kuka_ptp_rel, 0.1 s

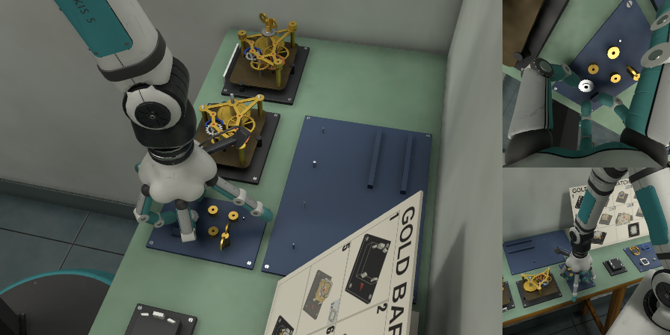R joints 18 35 128 1 16 116, 430 -116 15, 0 0 -100, -70 -71 0, 39, tips 0 -28 132, 113 -37 129, 16 22 132, -16 22 132, -109 -35 132. Torso joints 768. Base. Camera 421 -609 711, 14 61 -78, 95 -30 -6

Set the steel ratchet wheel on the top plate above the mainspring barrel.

PTP_REL {A1 0.05, A2 0.67, A3 -0.17, A4 0.02, A5 -0.50, A6 -0.07}
GRIP(36.7)
SET_middle({middle_x 0.5, middle_y 1.0, middle_z 1.1})
